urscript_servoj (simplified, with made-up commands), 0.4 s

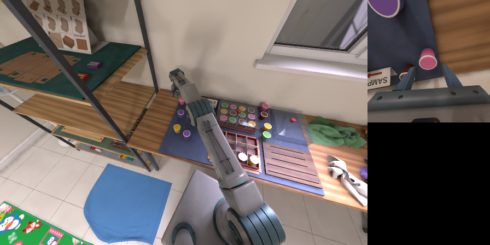R joints -51 72 -8 33 -6 62 48, 609 543 91, 31 2 -95, -6 100 0, 62. Torso joints 502. Base. Camera -12 186 724, 52 29 -81, 48 -88 0
servoj([-0.8838, 1.2528, -0.1436, 0.5788, -0.1022, 1.0887, 0.8324])
rq_move(112)
set_torso([0.502])
set_base([0.000, 0.000, 0.0000])

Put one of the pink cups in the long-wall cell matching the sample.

servoj([-0.8851, 1.2778, -0.1451, 0.5998, -0.1032, 1.0431, 0.8418])
set_base([0.000, 0.000, -0.0001])
